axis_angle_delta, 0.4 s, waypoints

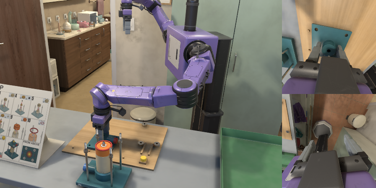R 360 -225 399, 0 0 -100, 0 -100 0, 94. L 535 352 43, 0 0 -100, -43 -90 0, 51. Base. Camera 552 1303 676, -17 -90 -41, -98 18 3

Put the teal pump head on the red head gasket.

right position: 0.0 0.0 0.0
left position: 0.0 0.0 -0.4; rotation: -0.34 -0.93 0.16 0.2
base: 0.0 0.0 0.0
